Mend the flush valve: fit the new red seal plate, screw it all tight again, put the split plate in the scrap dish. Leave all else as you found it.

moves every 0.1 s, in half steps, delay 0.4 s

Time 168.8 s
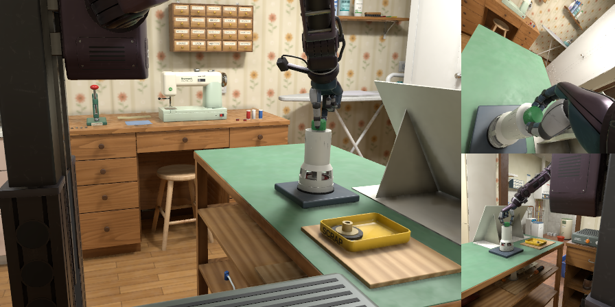C514 R551541493501600499539500592024t513520604i521557605m506557605r492534548l482534543e522456423

R497498499500620496500
R496498502501624497500e526522570
R496500502499624498500e525478604
R496500502499624498500e517446632
R496500500497622499500e503436644
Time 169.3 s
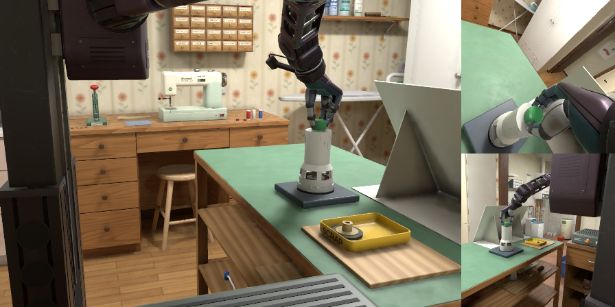C514 R551541493499600499583501555024t513521604i521557605m506558605r491535547l482535543e522466419

R496500500497624499500e489438642
R496498500497624499500e479454636
R496498500497610499500e479476605
R496498502498568501500
hold
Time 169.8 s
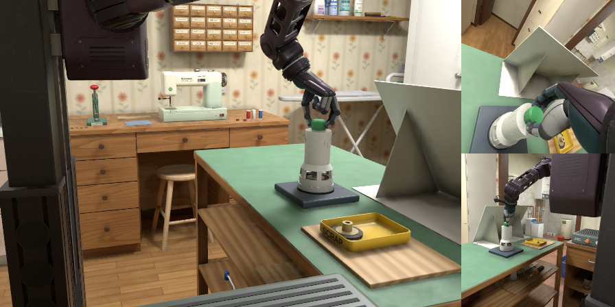C514 R551541493500600500590500457024t512521604i520557605m506557605r491535547l482535543e527461444

hold
R496498500500500500500
hold
Rt502513497i499494498m499493498r500501499
Rt501506499i499497499m499497499
